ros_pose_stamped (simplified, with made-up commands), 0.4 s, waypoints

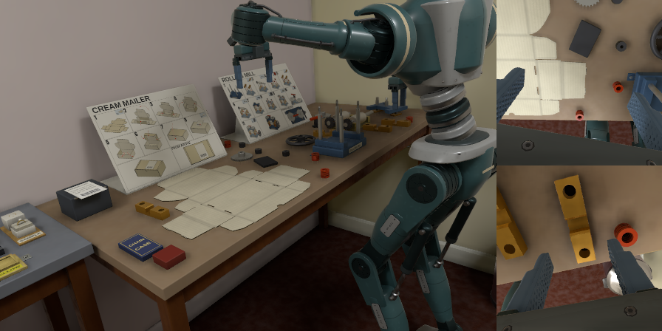R 372 -351 89, -1 0 -100, 19 -98 0, 59. L 449 319 291, 0 0 -100, 0 -100 0, 110. Base. Camera -609 1066 471, 79 -51 -34, -57 -81 -10
right_pose: {position: {x: 0.3718, y: -0.3515, z: 0.0891}, orientation: {x: -0.996, y: -0.094, z: 0.006, w: 0.001}}
right_gripper: {position: 0.0588}
left_pose: {position: {x: 0.4491, y: 0.3189, z: 0.2914}, orientation: {x: 1.000, y: 0.001, z: 0.000, w: 0.000}}
left_gripper: {position: 0.1100}
base: {forward: 0.0000, left: 0.0000, turn_left: 0.000}

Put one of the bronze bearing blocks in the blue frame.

right_pose: {position: {x: 0.3719, y: -0.3517, z: 0.0732}, orientation: {x: -0.996, y: -0.094, z: 0.001, w: 0.003}}
right_gripper: {position: 0.0463}
left_pose: {position: {x: 0.4487, y: 0.3188, z: 0.2920}, orientation: {x: 1.000, y: 0.001, z: 0.000, w: 0.000}}
base: {forward: -0.0005, left: 0.0002, turn_left: 0.000}
